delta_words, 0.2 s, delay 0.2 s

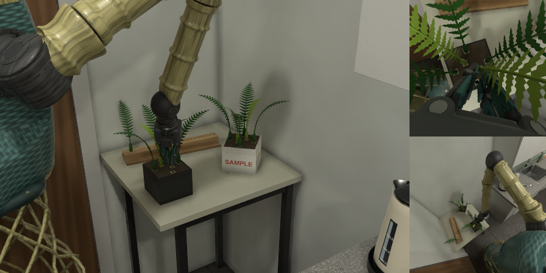R -130 735 1380, -1 92 38, 100 4 -8, 11. Base. Camera 893, -1 44 90, 100 3 0

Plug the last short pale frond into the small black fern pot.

R left 1 down 4 near 1 tipaway 0 close 11
